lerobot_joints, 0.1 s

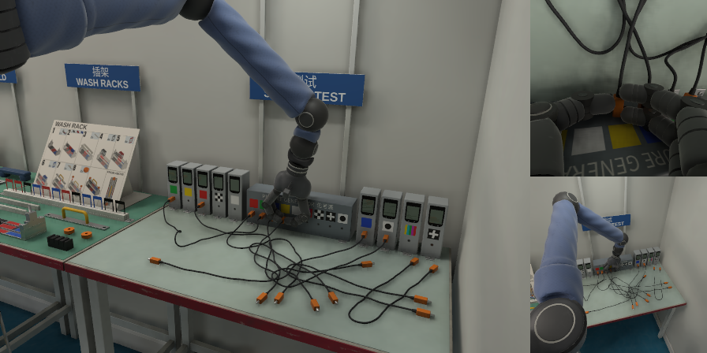R joints 105 30 128 93 59 6 87, 539 -788 37, 21 17 -96, 44 86 25, 5, tips 0 -15 158, 15 10 159, -15 14 160. Torso joints 767. Base. Camera -601 -589 543, 95 -12 -30, -12 -99 2
{"j1.pos": 105.5, "j2.pos": 29.7, "j3.pos": 127.6, "j4.pos": 93.0, "j5.pos": 58.9, "j6.pos": 5.7, "j7.pos": 87.2, "grip.pos": 3, "thumb_x.pos": 0.0, "thumb_y.pos": -15.3, "thumb_z.pos": 158.1, "index_x.pos": 15.2, "index_y.pos": 10.0, "index_z.pos": 158.7, "middle_x.pos": -15.2, "middle_y.pos": 13.5, "middle_z.pos": 159.7, "t1.pos": 766.9, "forward.pos": 0.0, "left.pos": 0.0, "turn_left.pos": 0.0}

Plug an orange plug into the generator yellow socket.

{"j1.pos": 105.6, "j2.pos": 29.6, "j3.pos": 127.5, "j4.pos": 93.1, "j5.pos": 58.9, "j6.pos": 6.1, "j7.pos": 87.9, "grip.pos": 0, "thumb_x.pos": 0.0, "thumb_y.pos": 2.4, "thumb_z.pos": 146.7, "index_x.pos": 15.2, "index_y.pos": -3.1, "index_z.pos": 151.1, "middle_x.pos": -15.2, "middle_y.pos": -2.2, "middle_z.pos": 151.4, "t1.pos": 766.8, "forward.pos": 0.3, "left.pos": -0.2, "turn_left.pos": 0.0}
